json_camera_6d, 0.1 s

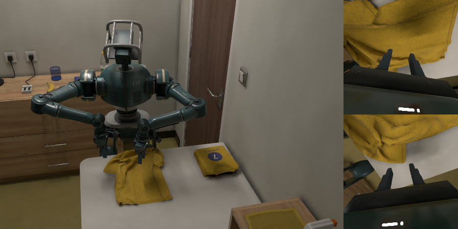R -361 209 1903, 8 85 52, 2 52 -85, 44. L -162 238 1873, -9 87 49, -24 46 -86, 44. Base. Camera 2077, 3 -86 -51
{"right": {"position": [-0.361, 0.209, 1.903], "rotation": [0.997, -0.076, -0.020, 0.023, 0.520, -0.854], "gripper": 0.044}, "left": {"position": [-0.162, 0.238, 1.873], "rotation": [0.968, 0.191, -0.163, -0.235, 0.461, -0.856], "gripper": 0.044}, "base": [0.000, 0.000, 0.000]}

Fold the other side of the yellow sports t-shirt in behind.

{"right": {"position": [-0.360, 0.214, 1.907], "rotation": [0.998, -0.047, -0.033, -0.004, 0.524, -0.852], "gripper": 0.044}, "left": {"position": [-0.173, 0.255, 1.855], "rotation": [0.930, 0.227, -0.288, -0.361, 0.425, -0.830], "gripper": 0.044}, "base": [0.000, 0.000, 0.000]}
